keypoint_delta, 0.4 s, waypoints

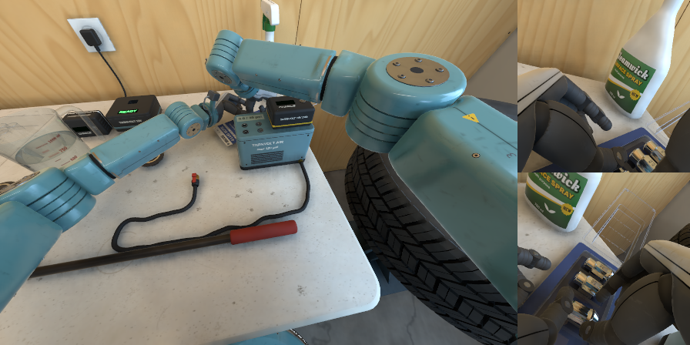R 2 315 463, -10 99 14, 83 0 56, 16, tips 15 25 124, 15 68 126, 6 43 74. L -32 317 511, 87 42 25, 25 5 -97, 13, tips 15 -27 124, 15 -67 126, 7 -43 75. Base. Head -4 52. Camera 352, 0 79 62, 100 0 0

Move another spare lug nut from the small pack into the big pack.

R499512501512500509486500492t500508500i500491500m500500500 L501509501500501495498500504t500500500i500500500m500500499 B500500500
